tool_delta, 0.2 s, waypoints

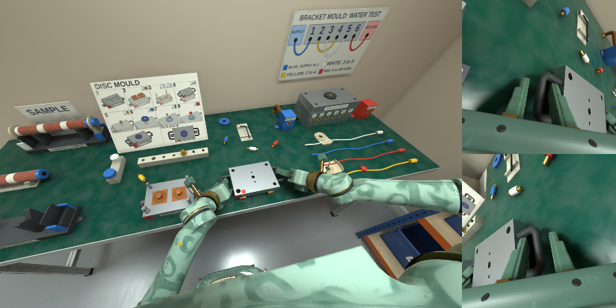R 205 528 334, -53 58 63, 81 55 18, 30. L -37 528 283, 22 58 78, 82 -55 18, 30. Base. Head -12 51. Camera 560, 0 78 63, 100 0 0

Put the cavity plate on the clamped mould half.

R499501500500500500500 L500500500
